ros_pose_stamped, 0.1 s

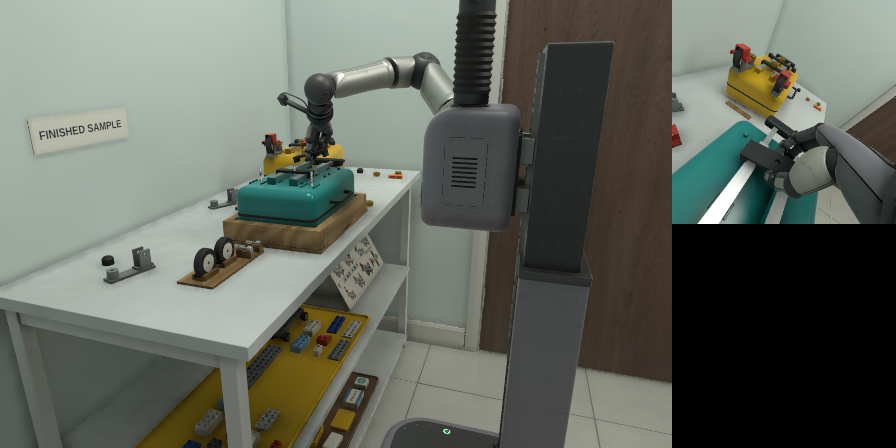R 467 -245 932, 32 4 -95, -3 -100 -5, 16, tips 13 25 104, 19 56 105, 5 50 105, -8 36 47. Base. Camera -35 922 1153, 33 -89 -31, -94 -35 -1
pose: {position: {x: 0.4667, y: -0.2451, z: 0.9316}, orientation: {x: -0.987, y: 0.020, z: -0.160, w: 0.024}}
gripper: {position: 0.0157}
thumb: {thumb_x: 0.0128, thumb_y: 0.0249, thumb_z: 0.1042}
index: {index_x: 0.0195, index_y: 0.0559, index_z: 0.1051}
middle: {middle_x: 0.0050, middle_y: 0.0504, middle_z: 0.1046}
ring: {ring_x: -0.0081, ring_y: 0.0357, ring_z: 0.0471}
base: {forward: 0.0000, left: 0.0000, turn_left: 0.000}

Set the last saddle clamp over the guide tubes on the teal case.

pose: {position: {x: 0.4664, y: -0.2451, z: 0.9298}, orientation: {x: -0.981, y: 0.020, z: -0.190, w: 0.029}}
gripper: {position: 0.0006}
thumb: {thumb_x: 0.0158, thumb_y: 0.0397, thumb_z: 0.0998}
index: {index_x: 0.0180, index_y: 0.0448, index_z: 0.1016}
middle: {middle_x: 0.0049, middle_y: 0.0480, middle_z: 0.1035}
ring: {ring_x: -0.0081, ring_y: 0.0349, ring_z: 0.0479}
